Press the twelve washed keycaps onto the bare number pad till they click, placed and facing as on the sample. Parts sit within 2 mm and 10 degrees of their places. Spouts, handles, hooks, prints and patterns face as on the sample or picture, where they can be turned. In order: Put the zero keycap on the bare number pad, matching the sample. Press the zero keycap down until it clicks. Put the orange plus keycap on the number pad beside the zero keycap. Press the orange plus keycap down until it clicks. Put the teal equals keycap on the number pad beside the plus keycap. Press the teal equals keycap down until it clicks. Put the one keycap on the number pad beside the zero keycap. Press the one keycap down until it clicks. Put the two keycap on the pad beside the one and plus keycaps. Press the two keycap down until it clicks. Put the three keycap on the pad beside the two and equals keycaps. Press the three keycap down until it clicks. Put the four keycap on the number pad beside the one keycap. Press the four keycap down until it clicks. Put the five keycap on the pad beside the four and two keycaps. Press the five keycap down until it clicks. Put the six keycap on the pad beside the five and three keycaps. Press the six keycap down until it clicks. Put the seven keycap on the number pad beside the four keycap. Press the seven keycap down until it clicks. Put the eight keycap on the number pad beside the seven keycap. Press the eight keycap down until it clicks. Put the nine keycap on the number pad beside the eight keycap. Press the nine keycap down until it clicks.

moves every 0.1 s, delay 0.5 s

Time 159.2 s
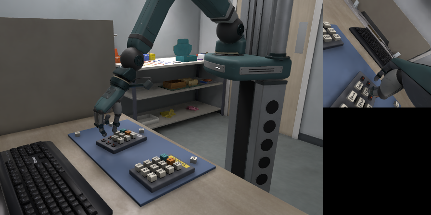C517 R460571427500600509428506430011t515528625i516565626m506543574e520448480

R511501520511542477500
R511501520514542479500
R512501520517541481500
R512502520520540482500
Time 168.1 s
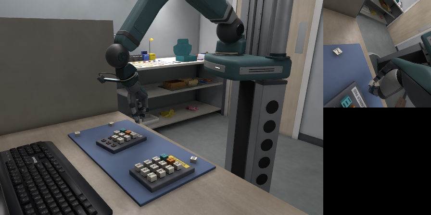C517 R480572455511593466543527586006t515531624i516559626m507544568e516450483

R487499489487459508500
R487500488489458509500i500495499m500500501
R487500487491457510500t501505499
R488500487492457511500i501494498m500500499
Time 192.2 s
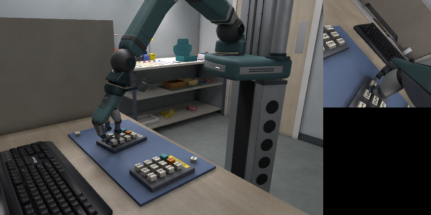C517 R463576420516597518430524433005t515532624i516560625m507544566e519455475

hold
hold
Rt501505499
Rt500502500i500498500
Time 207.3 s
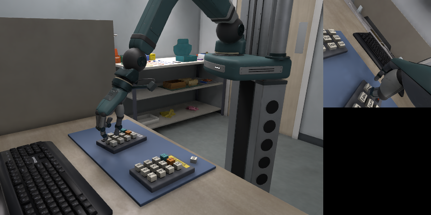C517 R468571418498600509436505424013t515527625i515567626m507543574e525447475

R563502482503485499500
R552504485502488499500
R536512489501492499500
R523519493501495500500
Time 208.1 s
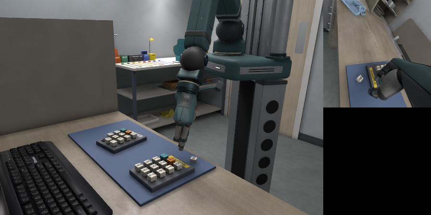C517 R520572404494599515473513405013t515527625i515567626m507543574e547441465

hold
R500501500
hold
hold
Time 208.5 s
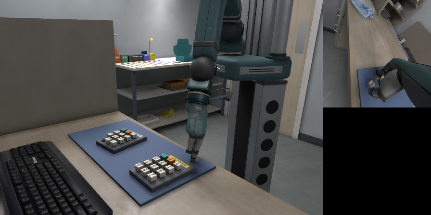C517 R524579403493598516477514404013t515527625i515567626m507543574e547445462

hold
R499500499t500507500i500494500
R498500499
Rt500507500i500494500
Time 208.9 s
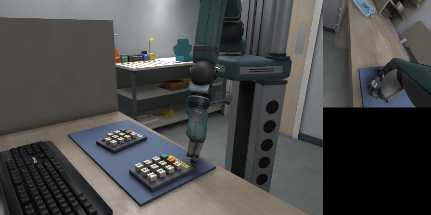C517 R524581403493598516477514404013t515527625i515567626m507543574e547447460

R499500500t500506500i501493500
Rt501504499i501495499
R500499500t501506498i501493498m500500497
R500497500i501494497
R500495500i501495498m500500497
R500491500t501506498m500500497
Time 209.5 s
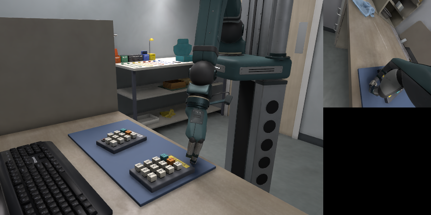C517 R524581402493598516477514404006t515532625i515562626m507543574e547447460

R499487501500501500500
R495482502m500500497
R489479504500502500500
R478479509501505500500
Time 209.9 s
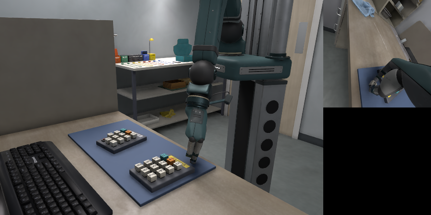C517 R523581402493598516477514404005t515532625i516560626m507543572e547446461

R466481513502507500500m500501498
R454487517502509500500
R445493520502510500500
R441497522503511500500
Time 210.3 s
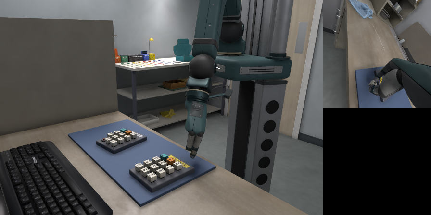C517 R522574403493598516475514404005t515533625i516561626m507544568e547442465

R440499523503511499500
R440500523502510500500
R440501524502510500500
R440502524502509500500
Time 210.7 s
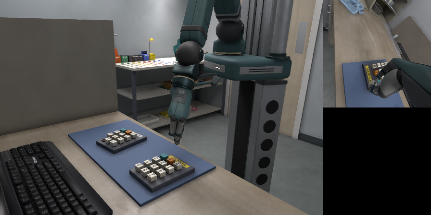C517 R507568409496598519465516408005t515533625i516561626m507545566e540439471

R441503523502509500500
R448505520502507500500
R458508517502506500500
R472512512501504500500
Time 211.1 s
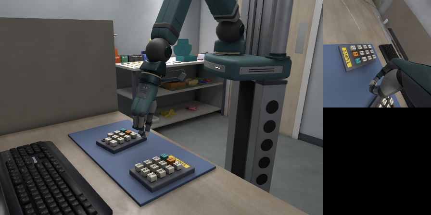C517 R482567418500597522452519415005t515533625i516561626m507545566e529443475

R483514508
R492510504500501500500
hold
hold
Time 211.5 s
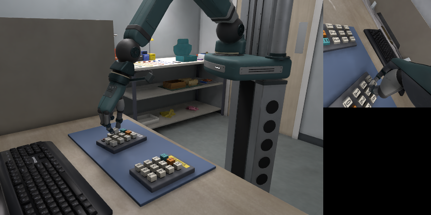C517 R460569426504597525442523422005t515533625i516561626m507545566e519450479

hold
hold
hold
hold
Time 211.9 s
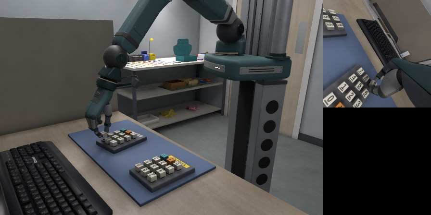C517 R453574429505596526440524424005t515533625i516561626m507545566e516455479

R500502501499501500500
R500504502498503500500
R500505501
R500506500
R500506500
R501505501
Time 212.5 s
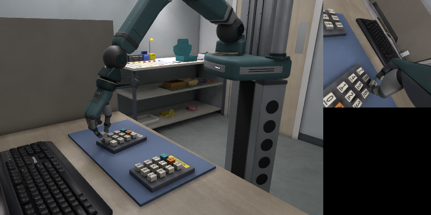C517 R454574429505597526440523424005t515533625i516561626m507545566e516454479

R501506501
hold
Rt502506499
hold
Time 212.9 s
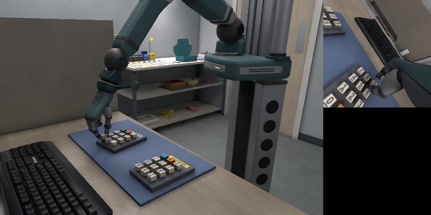C517 R454576429505597524437522425005t515532625i516560626m507545566e515455479

R499501500
hold
hold
R501501500
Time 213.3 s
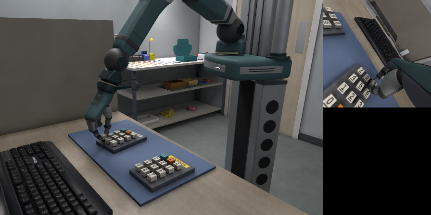C517 R454576429506597524437522425005t515532624i516560626m507545566e515456479

R500500500500500500500
hold
hold
hold
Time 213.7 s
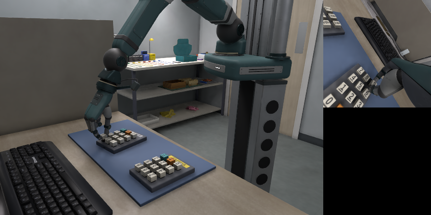C517 R453575429506597524437522425006t516532625i516560626m507545566e515456479

Ri500496499
Rt501503499i500498499
Rt500499500i500501500
Rt500497500i500502500
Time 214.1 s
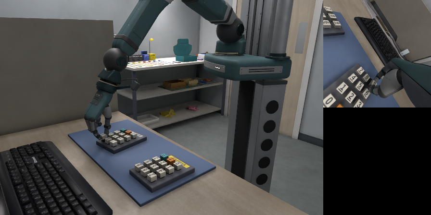C517 R453575429506597524437523425005t516532625i516560626m507545566e515456479

Rt500495500i500504500
hold
Rt500498500m500500502
Rm500501503
Rt500501500m499501504
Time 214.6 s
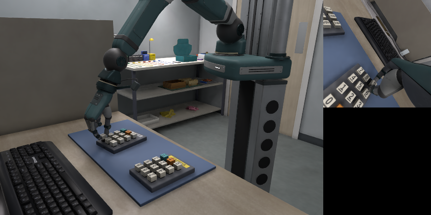C517 R453575429506597524437522425007t516531625i516562626m507545566e515456479

Rm499500502
R501501500m500500502
R502498501m500500502
R501494501m500500502
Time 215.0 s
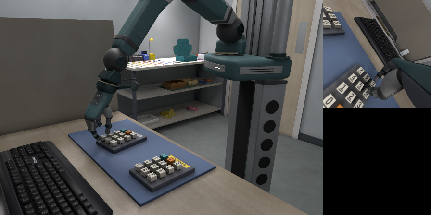C517 R453576429506597524437522425013t515527625i516565626m507545567e515456479

R500493500m500500502
hold
Rm500499501
Rm500499501
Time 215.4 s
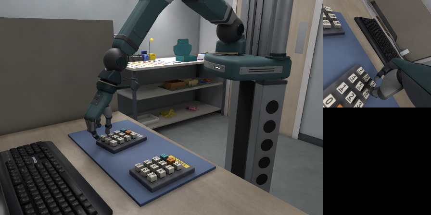C517 R453576429506597524437522425012t516528625i516565626m506545570e515456479

hold
R498500499497501503500m500499501
R495499496494502506500
R493499494491503508500
